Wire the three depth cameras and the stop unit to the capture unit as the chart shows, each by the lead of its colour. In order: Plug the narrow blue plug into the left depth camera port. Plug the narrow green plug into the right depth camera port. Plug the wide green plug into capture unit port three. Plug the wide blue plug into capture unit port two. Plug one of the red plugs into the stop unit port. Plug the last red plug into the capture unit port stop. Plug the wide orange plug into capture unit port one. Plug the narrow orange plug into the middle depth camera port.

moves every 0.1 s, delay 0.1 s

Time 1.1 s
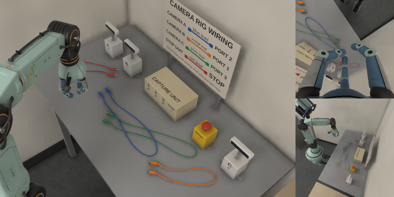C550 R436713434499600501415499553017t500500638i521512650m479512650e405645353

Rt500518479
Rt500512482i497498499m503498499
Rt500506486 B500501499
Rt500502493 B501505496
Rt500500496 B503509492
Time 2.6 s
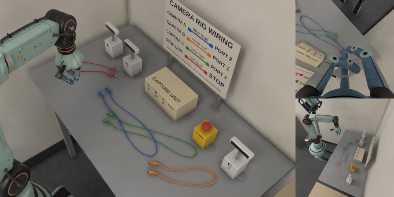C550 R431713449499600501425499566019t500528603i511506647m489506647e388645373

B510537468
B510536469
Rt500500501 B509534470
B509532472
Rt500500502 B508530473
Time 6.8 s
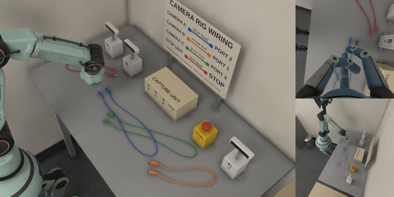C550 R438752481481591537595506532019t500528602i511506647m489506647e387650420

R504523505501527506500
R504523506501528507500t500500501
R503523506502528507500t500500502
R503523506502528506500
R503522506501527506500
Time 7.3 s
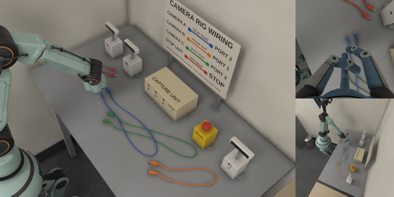C550 R441766484491588546596520479019t500528602i511506647m489506647e391652422

R502521506501527507500
R501518505501524506500t500500499
R500516504501520505500t500500498
R499513504501515503500
R499510503501510502500
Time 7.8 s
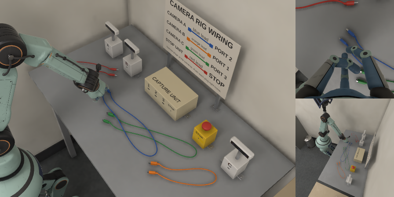C550 R442776487503587549573532439019t500528602i511506647m489506647e395654426

R499505502500505501500
Rt500500501
Rt500500502
hold
hold
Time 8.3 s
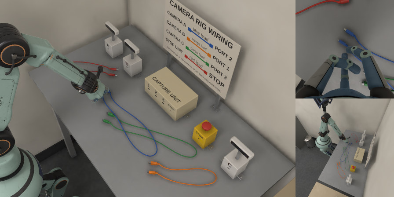C550 R442779488506587549566533433019t500528602i511506647m489506647e396655427

R504493502
R509487506t500500499
R514493509t500500498
R517502512
R515508512
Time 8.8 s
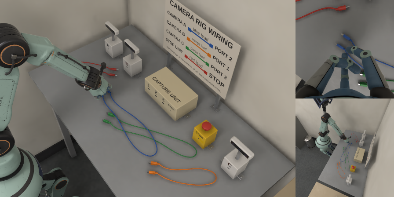C550 R446776491506587549566533433019t500528601i511506647m489506647e396655427

R509509509
R503506505t500500501
Rt500500502
R500500500
hold
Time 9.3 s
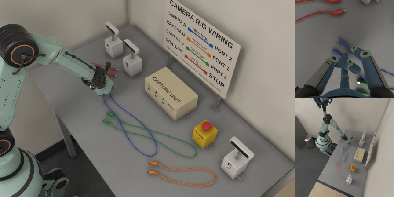C550 R450779494506587549566533433019t500528602i511506647m489506647e401658431

hold
Rt500500499
Rt500500498
hold
R499500499
R492501496500499500500
R485503494500498500500t500500501
R483506493501497500500t500500502
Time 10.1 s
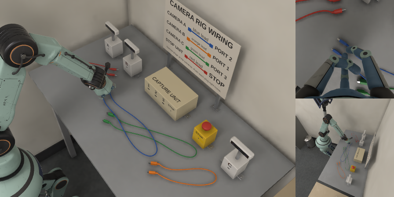C550 R449779493506587549567533433019t500528601i511506647m489506647e400658430

R485509494501497500500
R491512497
R497512500
R501511502t500500499
R502508502t500500498
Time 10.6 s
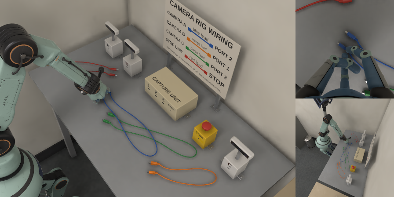C550 R442784491504587550569534436019t500528603i511506647m489506647e401658431

R501504501
hold
R500501500m500501500
Rt500500501m499501500
Rt500500502m499502501
Ri499500499m498503501
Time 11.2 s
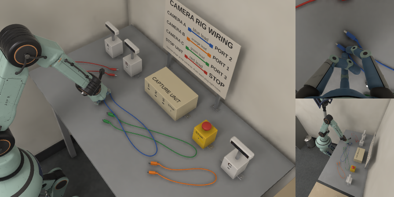C550 R443787492504587550569534436018t500528601i511506647m491505646e403659432

Rm497503502
Ri498501499m497504502
Rt500500499i500501500m496504503
Rt500500498m495504503
hold
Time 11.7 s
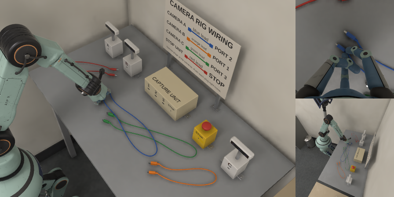C550 R443786492504587550569534436018t500528602i509506646m490506646e402659432

R500500500m494504503
hold
R500500500t500500501i500500501m494504503
Rt500500502m494504502
hold
Ri500499500m495503501
Rm495502501
Rt500500499m496501501
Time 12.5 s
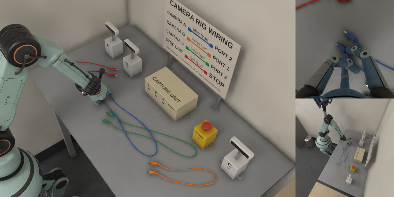C550 R443786492504587550569534436019t500528603i510506647m489507647e402659432

Rt500500498m498500501
Rm499499501
Rm500499501
Rm501499501
Rt500500501m502499501
Rt500500502
Rm502501500
R500499500m501502499
Rm499502499
